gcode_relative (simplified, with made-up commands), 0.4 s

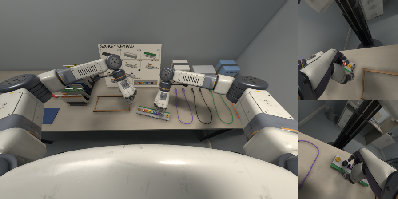R 399 -86 61, -1 0 -100, -97 25 1, 27, tips 15 21 124, 14 82 126, 7 44 74, -10 40 66, -21 39 60. L 432 126 117, 0 0 -100, 81 58 0, 23, tips 15 -20 124, 15 -73 125, 7 -44 74, -10 -40 66, -22 -39 59. Base. Head 0 58. Camera 120 0 626, 53 0 -85, 0 -100 0

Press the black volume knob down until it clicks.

T1 G91 G1 X-14.0 Y-26.6 Z53.5 A0.0 B-0.1 C-3.3 S23.4
T1 M100 (index) 1.4 -11.4 -1.1
T2 G91 G1 X-1.9 Y-3.2 Z11.3 A0.0 B0.0 C0.0 S22.8
